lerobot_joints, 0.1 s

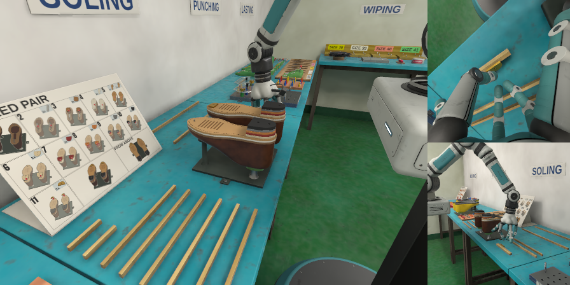R joints 33 42 106 -9 42 -25, 444 -282 856, -20 0 -98, 98 0 -20, 17, tips 0 -16 146, 113 -37 129, 10 13 146, -10 13 146, -113 -37 129. Torso joints 719. Base. Camera 293 574 1209, 36 -80 -48, -92 -40 -1
{"j1.pos": 33.0, "j2.pos": 41.9, "j3.pos": 105.5, "j4.pos": -9.4, "j5.pos": 42.4, "j6.pos": -25.4, "grip.pos": 11, "thumb_x.pos": 0.0, "thumb_y.pos": -16.4, "thumb_z.pos": 146.3, "index_x.pos": 113.2, "index_y.pos": -36.8, "index_z.pos": 128.9, "middle_x.pos": 9.5, "middle_y.pos": 13.3, "middle_z.pos": 146.3, "ring_x.pos": -9.8, "ring_y.pos": 13.4, "ring_z.pos": 146.4, "little_x.pos": -113.1, "little_y.pos": -36.8, "little_z.pos": 128.9, "t1.pos": 718.7, "forward.pos": 0.0, "left.pos": 0.0, "turn_left.pos": 0.0}

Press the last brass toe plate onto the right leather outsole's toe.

{"j1.pos": 33.0, "j2.pos": 41.9, "j3.pos": 105.5, "j4.pos": -9.4, "j5.pos": 42.4, "j6.pos": -25.4, "grip.pos": 11, "thumb_x.pos": 0.0, "thumb_y.pos": -16.2, "thumb_z.pos": 146.4, "index_x.pos": 113.2, "index_y.pos": -37.2, "index_z.pos": 128.7, "middle_x.pos": 9.4, "middle_y.pos": 13.4, "middle_z.pos": 146.4, "ring_x.pos": -10.3, "ring_y.pos": 13.1, "ring_z.pos": 146.7, "little_x.pos": -113.2, "little_y.pos": -36.7, "little_z.pos": 128.8, "t1.pos": 718.7, "forward.pos": 0.1, "left.pos": -0.2, "turn_left.pos": 0.0}
